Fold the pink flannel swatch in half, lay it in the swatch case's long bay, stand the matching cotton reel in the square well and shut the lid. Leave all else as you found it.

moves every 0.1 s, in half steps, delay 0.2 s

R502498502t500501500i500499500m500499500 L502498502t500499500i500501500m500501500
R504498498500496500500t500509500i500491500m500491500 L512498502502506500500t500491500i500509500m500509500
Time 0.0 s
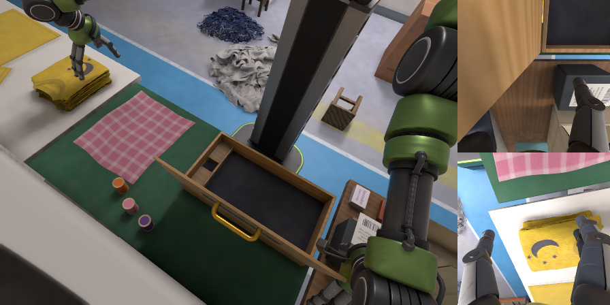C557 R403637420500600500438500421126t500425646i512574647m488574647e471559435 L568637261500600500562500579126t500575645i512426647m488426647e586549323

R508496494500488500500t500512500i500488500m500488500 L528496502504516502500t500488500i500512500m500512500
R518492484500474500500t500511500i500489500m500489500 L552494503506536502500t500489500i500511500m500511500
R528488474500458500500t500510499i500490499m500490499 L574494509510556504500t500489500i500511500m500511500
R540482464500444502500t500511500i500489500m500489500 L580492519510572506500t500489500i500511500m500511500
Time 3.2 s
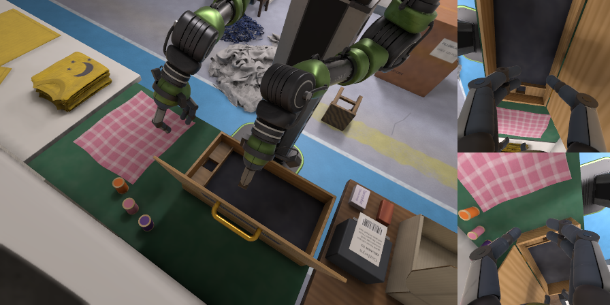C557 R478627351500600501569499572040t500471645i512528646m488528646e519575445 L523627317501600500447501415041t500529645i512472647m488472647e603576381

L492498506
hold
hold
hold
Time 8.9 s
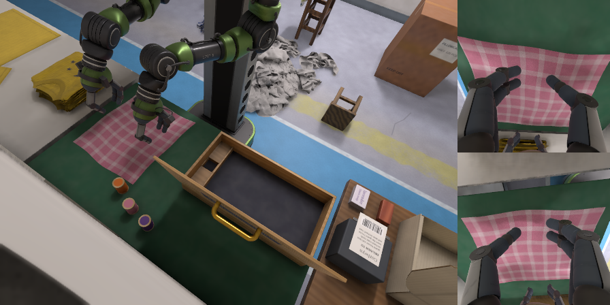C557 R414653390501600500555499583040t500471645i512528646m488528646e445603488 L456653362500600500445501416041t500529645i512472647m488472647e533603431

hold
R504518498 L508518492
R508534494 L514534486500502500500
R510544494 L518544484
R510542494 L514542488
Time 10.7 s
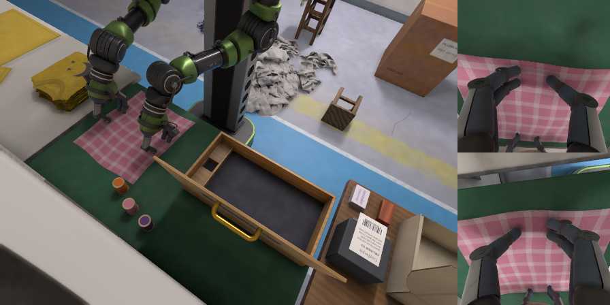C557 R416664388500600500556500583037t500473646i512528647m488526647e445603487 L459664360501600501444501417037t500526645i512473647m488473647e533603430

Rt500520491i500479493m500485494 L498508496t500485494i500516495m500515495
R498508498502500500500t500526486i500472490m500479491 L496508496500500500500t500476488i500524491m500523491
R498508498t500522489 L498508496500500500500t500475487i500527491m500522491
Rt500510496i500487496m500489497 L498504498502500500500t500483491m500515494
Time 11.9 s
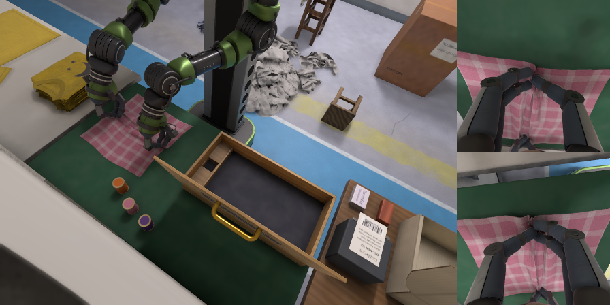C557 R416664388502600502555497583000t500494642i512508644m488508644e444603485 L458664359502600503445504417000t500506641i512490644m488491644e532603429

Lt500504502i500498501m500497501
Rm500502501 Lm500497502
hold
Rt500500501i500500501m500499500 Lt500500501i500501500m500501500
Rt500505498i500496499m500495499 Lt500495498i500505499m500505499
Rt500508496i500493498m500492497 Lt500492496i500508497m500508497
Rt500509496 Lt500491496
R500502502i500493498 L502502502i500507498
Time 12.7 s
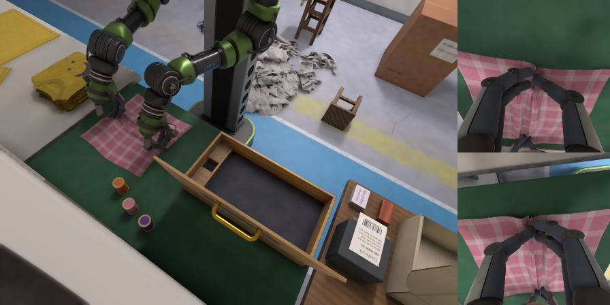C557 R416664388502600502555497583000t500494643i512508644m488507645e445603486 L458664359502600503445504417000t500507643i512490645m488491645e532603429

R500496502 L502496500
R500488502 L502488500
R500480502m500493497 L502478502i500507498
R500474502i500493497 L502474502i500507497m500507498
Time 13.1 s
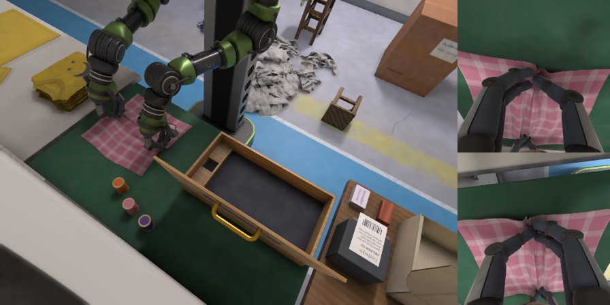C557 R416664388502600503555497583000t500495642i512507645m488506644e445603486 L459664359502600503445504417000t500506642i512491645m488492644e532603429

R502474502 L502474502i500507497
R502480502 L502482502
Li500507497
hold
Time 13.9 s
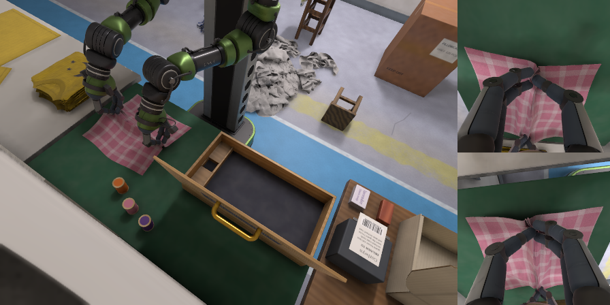C557 R416659388502600503555497583000t500495642i512507645m488506644e445603486 L459659359502600503445504417000t500506642i512491645m488493645e532603429

R500466502500504500500 L500464500498498502500
R500434500498508502500 L500432500498494502500
R500406498498510502500 L500406498498490502500
R500386496498512502500 L500386498498488500500
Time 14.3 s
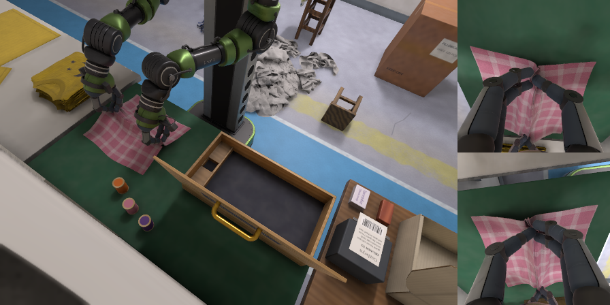C557 R416654388502600502557497582000t500495642i512507645m488506644e445603486 L458654359502600503446503416000t500506642i512491645m488493645e532603429

R498376496498512502500 L500376496498488500500
R498374492500512500500 L498374494498488500500
R498374490500512500500 L498374490498488502500
R498378484500510502500 L496378484498490502500
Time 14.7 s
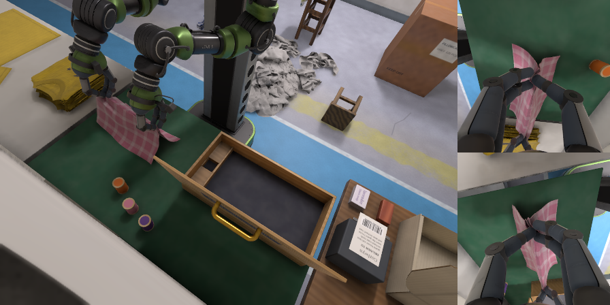C557 R415633387501600501563499578000t500495642i512507645m488506644e444602482 L458633358501600501452502412000t500506642i512492645m488493645e529602427

R498386482500508502500 L496384482498490502500
R498408482500506500500 L496408484
R496436488500506500500 L498436490
R498466494 L498466494500498498500
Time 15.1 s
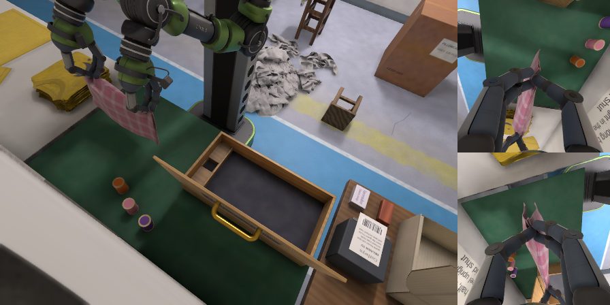C557 R415613384500600500567500574000t500495642i512507645m488506644e442600471 L457613355499600500457500410000t500506642i512492645m488493645e522600420

R500486500
hold
hold
hold
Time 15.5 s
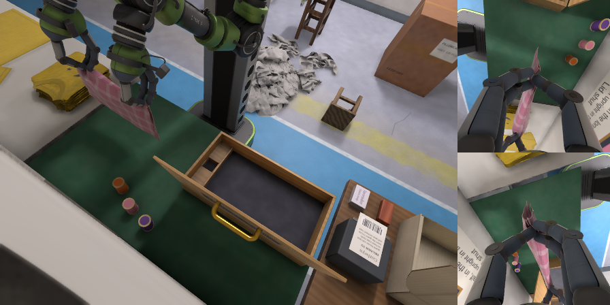C557 R414609383500600500568500573000t500495642i512507645m488506644e441599468 L457609354500600500458500409000t500506642i512492645m488493645e519599418

hold
hold
hold
hold
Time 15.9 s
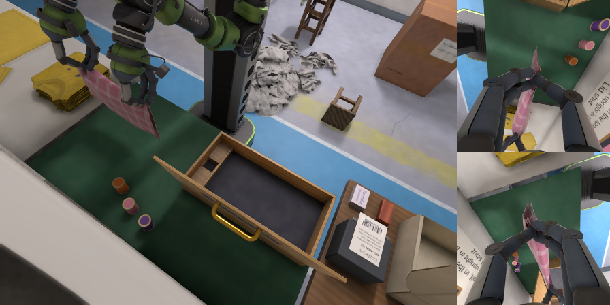C557 R414609383500600500568500573000t500495642i512507645m488506644e441599468 L457609354500600500458500409000t500506642i512492645m488493645e519599418

hold
hold
hold
hold
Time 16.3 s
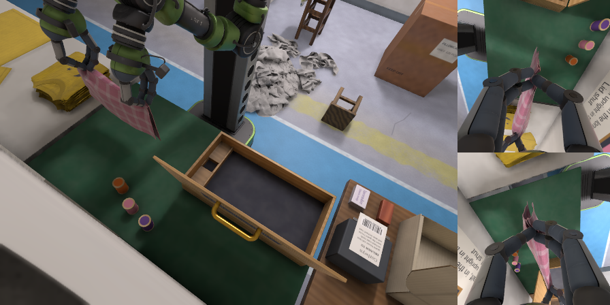C557 R414609383500600500568500573000t500495642i512507645m488506644e441599468 L457609354500600500458500409000t500506642i512492645m488493645e519599418

hold
hold
hold
hold
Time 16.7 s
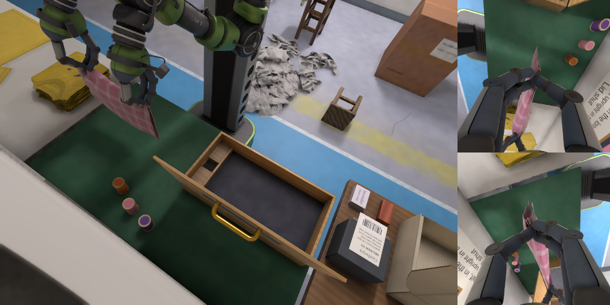C557 R414609383500600500568500573000t500495642i512507645m488506644e441599468 L457609354500600500458500409000t500506642i512492645m488493645e519599418

L502498502
hold
hold
hold
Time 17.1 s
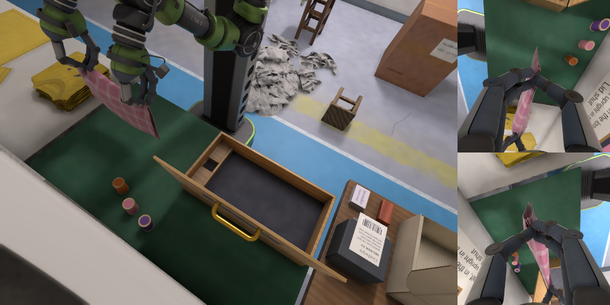C557 R414609383500600500568500573000t500495642i512507645m488506644e441599468 L457609354500600500458500409000t500506642i512492645m488493645e519599418

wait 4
B500502500
B500508500
B500516500
B500525501
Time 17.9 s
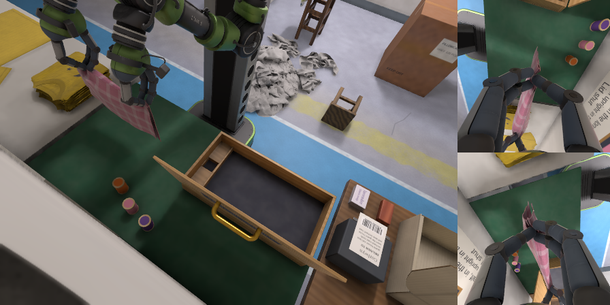C557 R414609383500600500568500573000t500495642i512507645m488506644e442599467 L457609354500600500458500409000t500506642i512492645m488493645e520600417

B500533501
B500540501
B500547501
B500553501
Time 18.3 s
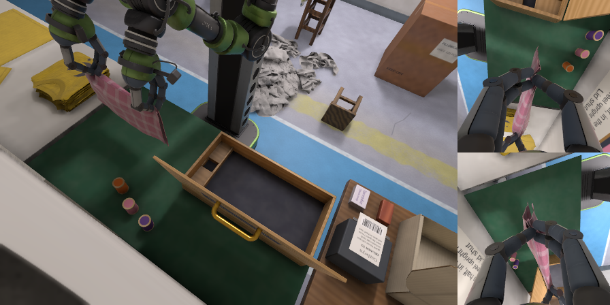C557 R424609376500600500568500573000t500495642i512507645m488506644e454599459 L467609348500600500458500409000t500506642i512492645m488493645e532600410

B500557501
B500561501
B500564502
B500566502
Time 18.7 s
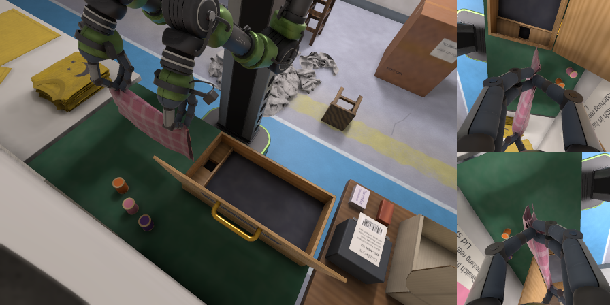C557 R444609363500600500568500573000t500495642i512507645m488506644e474599446 L487609335500600500458500409000t500506642i512492645m488493645e552600397

B500567502
B500568501
B500566501
B500563501
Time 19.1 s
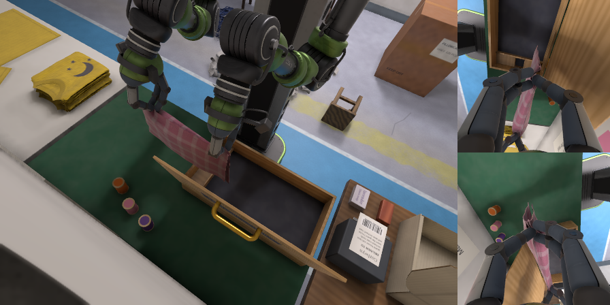C557 R469609347500600500568500574000t500495642i512507645m488506644e499599430 L512609318500600500459500409000t500506642i512492645m488493645e577599381

B500560502
R498498504 B500556502
B500551501
B500544501
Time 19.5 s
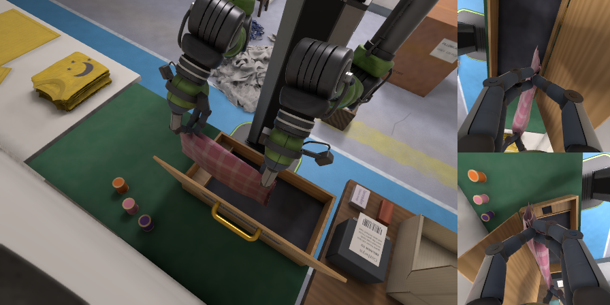C557 R493609331500600500567500574000t500495642i512507645m488506644e521599415 L536609303500600500459500409000t500506642i512492645m488493645e600600367

B501537501
B501530501
B500522500
B500514500
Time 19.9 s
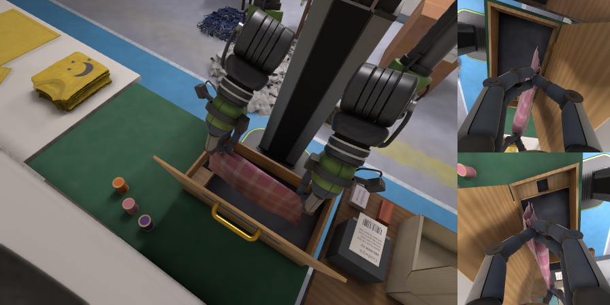C557 R509609321500600500567500574000t500495642i512507645m488506644e535599406 L552609293500600500460500409000t500506642i512492645m488493645e614599357

hold
hold
hold
B500501500
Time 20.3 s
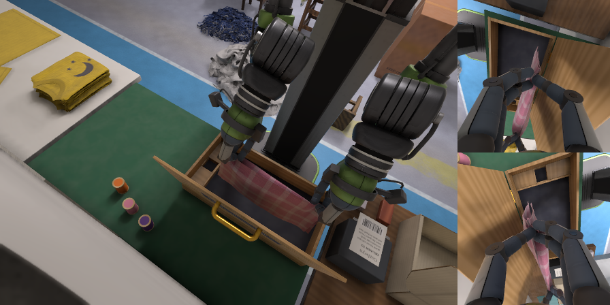C557 R513609318500600500567500574000t500495642i512507645m488506644e538599404 L556609290500600500460500409000t500506642i512492645m488493645e617599355

hold
hold
hold
hold
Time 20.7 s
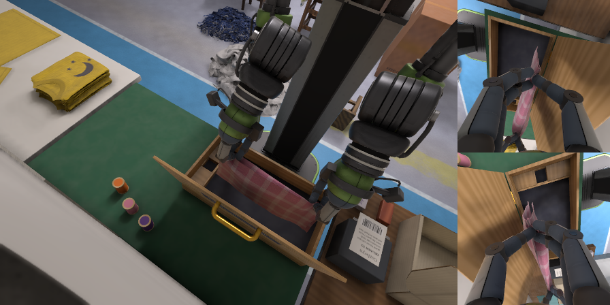C557 R513609318500600500567500574000t500495642i512507645m488506644e538599403 L556609291500600500460500409000t500506642i512492645m488493645e617600355

hold
hold
hold
hold
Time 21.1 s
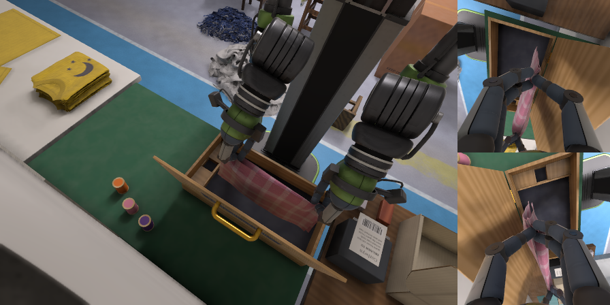C557 R513609318500600500567500574000t500495642i512507645m488506644e538599403 L556609290500600500460500409000t500506642i512492645m488493645e617600355

hold
hold
R500500502 L500500502
R498508500 L498508500
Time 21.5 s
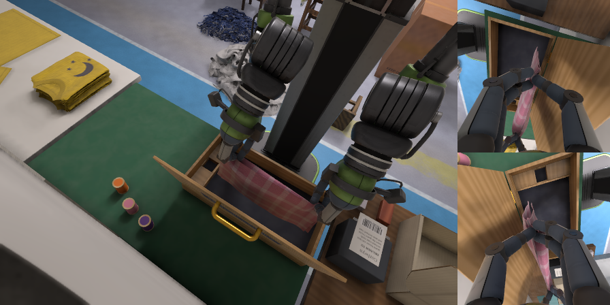C557 R513609318500600500567500574000t500495642i512507645m488506644e538599403 L556609290500600500460500409000t500506642i512492645m488493645e617600355

R496520496500498500500 L496520496500502500500
R492542488 L492542488
R490562482500496500500 L490562482500504500500
R490580484498494500500 L490580484500506500500
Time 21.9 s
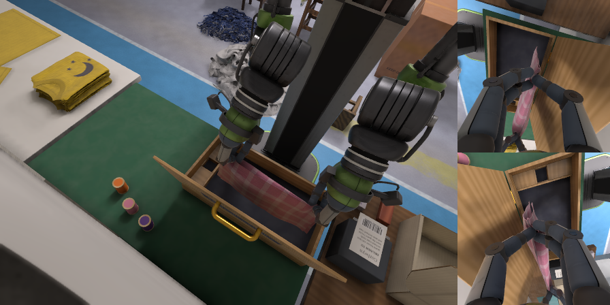C557 R512612317500600500566500575000t500495642i512507645m488506644e538599404 L555612289500600500459500409000t500506642i512492645m488493645e618600356

R494590490498494500500 L494590490
R506594508498494500500 L504594508498506500500
R516590526498494500500 L516590526498506502500
R526582544498494500500 L526582542498506502500
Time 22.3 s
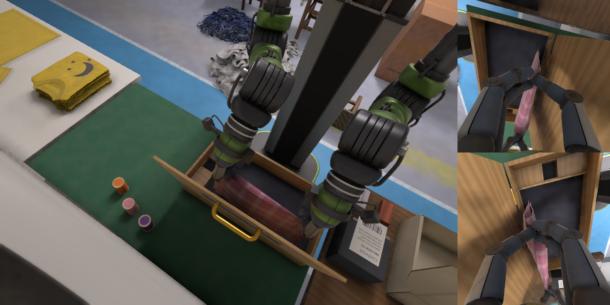C557 R511628315500600500564500577000t500495642i512507645m488506644e539600409 L554627287501600500456501410000t500506642i512492645m488493645e621601358

R533572552 L533572552
R535564554500496500500 L535564554500504500500
R535558552500496500500 L533558552500504500500
R531552548500496500500 L531552548500504500500
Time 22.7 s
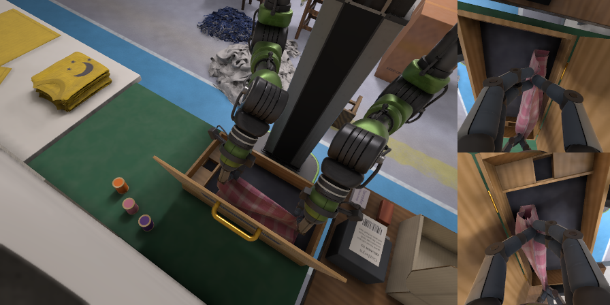C557 R516641323500600500562500579000t500495642i512507645m488506644e542603421 L559641295500600500453500412000t500506642i512492645m488493645e630603367

R531548546500496500500 L531548546
R529544546 L531544546500502500500
R528542544500498500500 L529542546500504500500
R526538542500498500500 L526540542
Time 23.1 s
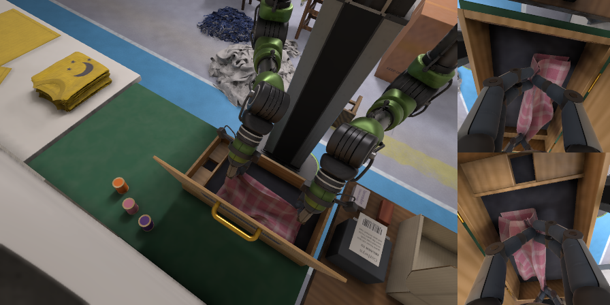C557 R521651331500600500560500580000t500495642i512507645m488506644e543603431 L564650303500600500452500412000t500506642i512492645m488493645e638603374

R524536538500498500500 L524536538
R518528530500498500500 L520528528
R512518520 L514520520
R508510512
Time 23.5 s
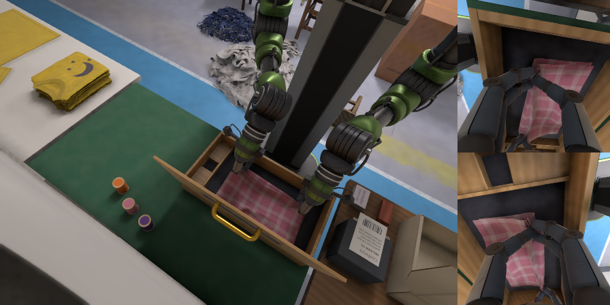C557 R525657338500600500559500581000t500495642i512507645m488506644e544603438 L568657310500600500450500413000t500506642i512492645m488493645e645603379

Ri500493497 L504504506500502500500
R502500502
hold
L500498502
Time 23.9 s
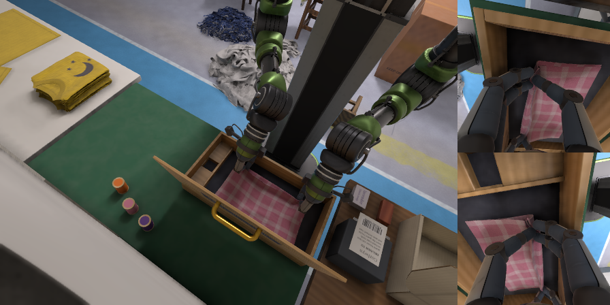C557 R526659339500600500559500581000t500495642i512507645m488506644e544603439 L569658311500600500450500414000t500506642i512492645m488493645e646602380

hold
hold
hold
L498498502
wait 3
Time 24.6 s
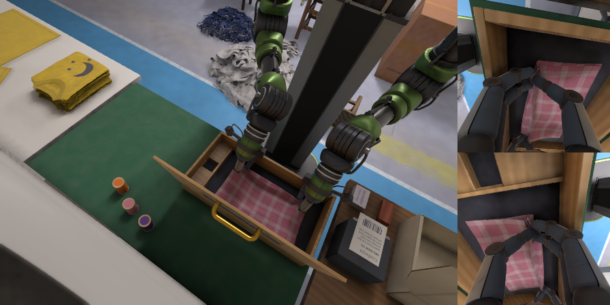C557 R526658339500600500559500581000t500495642i512507645m488506644e544603439 L569658311500600500450500414000t500506642i512492645m488493645e646603380

R498496498 L498496498
R494492494t500498500i500502500m500502500 L496492494t500498499i500502499m500501499
R492476488t500480503i500518502m500519502 L492476488t500509502i500493501m500491501
R488456484t500470503i500530502m500530502 L490454484t500517503i500486502m500485502
R480430486498502500500t500470503m500527502 L484426482t500518503i500485502m500485502
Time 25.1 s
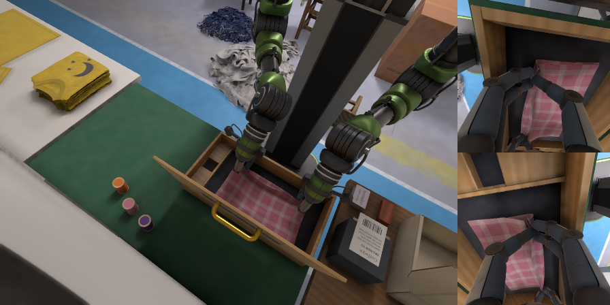C557 R525657338500600500559500581001t500491643i512510645m488509645e544603438 L568657310500600500450500414000t500507642i512491645m488492645e645603379

R466418494498504500500i500518500m500519500 L480404480t500512502i500490501
R436426505494512496500t500491500m500509500 L468392478502498498500
R402444513492520494500 L456390474
R374466521488528492500 L444396473504500498500
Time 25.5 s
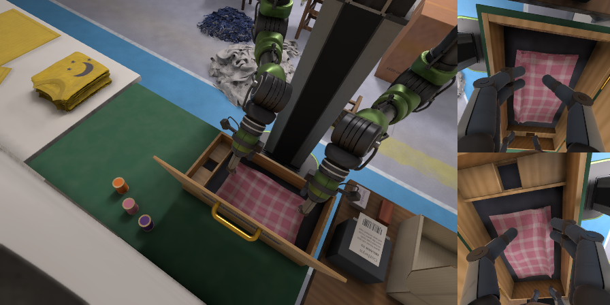C557 R520644336501600498561501579057t500462646i512537647m488536646e544603435 L565642306500600500450500413029t500524646i512477646m488478647e639603375

R360480526488532492500 L438404473504500498500
R356490526488532490500 L436408473506500496500
R354496520488532490500 L434412473506500496500
R354502504488530490500 L432412471506500496500
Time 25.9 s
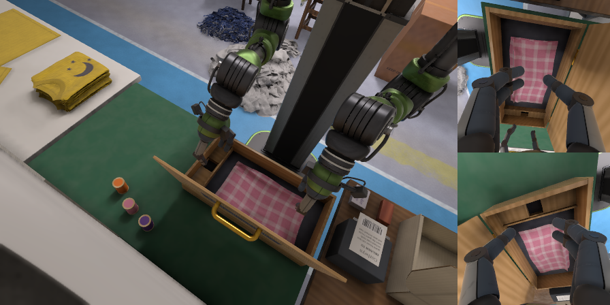C557 R496640339506599491574502567059t500461646i512538646m488538647e544603432 L554625301502600503450503413030t500524646i512477646m488477647e625602364

R356506488490528492500 L428412473
R366508462492522492500 L426412473506502496500
R377510439494518494500 L424416475506504496500
R397514413 L428424479506504496500
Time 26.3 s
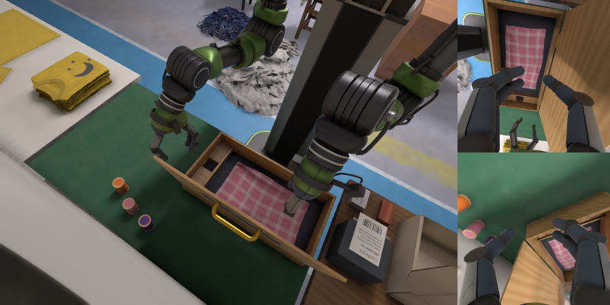C557 R471641337511598483585500553060t500461646i512538646m488538647e535602421 L541609296504600506450507414030t500524646i512477646m488477647e608596352

R413516397498506500500 L432432483506504498500
R429518385 L436438485506504498500
R439516387 L442444487506506498500
R455512404 L454454489
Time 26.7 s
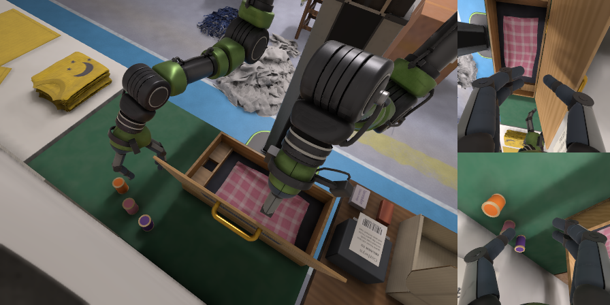C557 R453644320512597481587499549060t500461646i512538646m488538647e519596405 L528597292507599510448512415030t500524646i512477646m488477647e593587343

R469508430 L468466492502504500500
R486504460 L484480496
L494490500
hold
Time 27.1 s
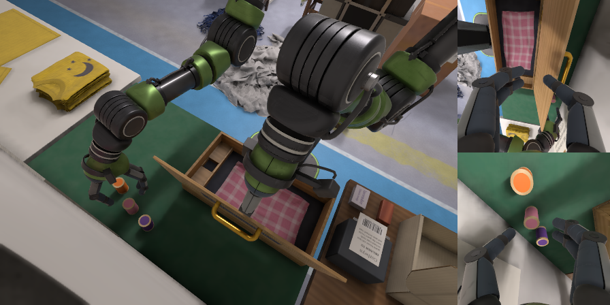C557 R446646306512597481587499549060t500461646i512538646m488538647e511588393 L521590290508599511446514417030t500524646i512477646m488477647e586581339

hold
hold
hold
hold
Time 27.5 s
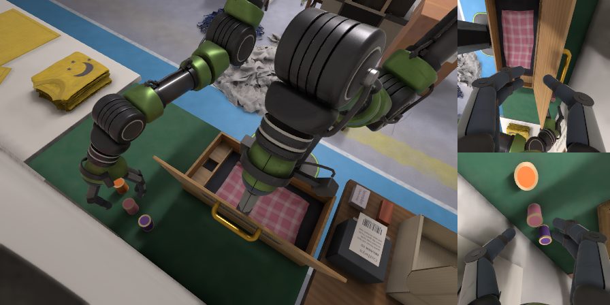C557 R446646306511597481587500549060t500461646i512538646m488538647e511588392 L521590291508599511446514417030t500524646i512477646m488477647e586581339

L504500500
L506500500
hold
hold
hold
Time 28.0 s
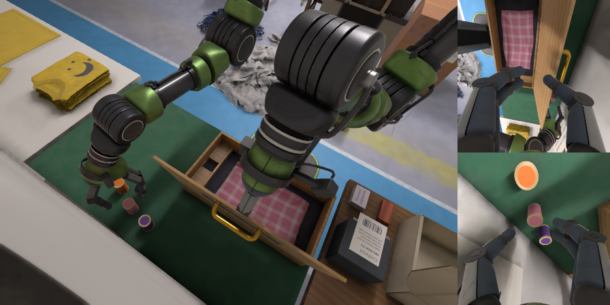C557 R446646306511597481587500549060t500461646i512538646m488538647e511588392 L521590290508599511446514417030t500524646i512477646m488477647e586581339

R504510498502498502500t500504500i500496500m500496500
R504522496506494504500t500505500i500495500m500495500
R506534496506492504500t500505500m500495500
R504540498506494504500t500505500i500495500m500495500
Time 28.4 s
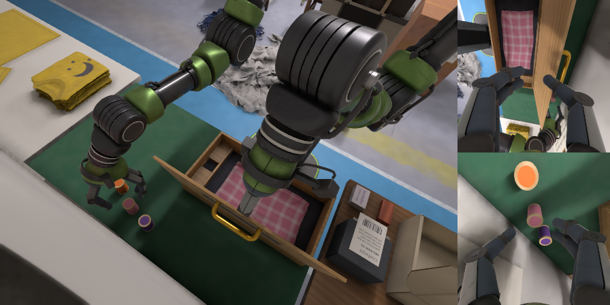C557 R446648306511598482587500550055t500464646i512535647m488536647e511587391 L521590290508599511446514417030t500524646i512477646m488477647e586581339

R504538500t500505500i500495500m500495500
R504532502502498502500t500505500i500495500m500495500
R504518502t500505500i500495500m500495500
Rt500506500i500495500m500495500
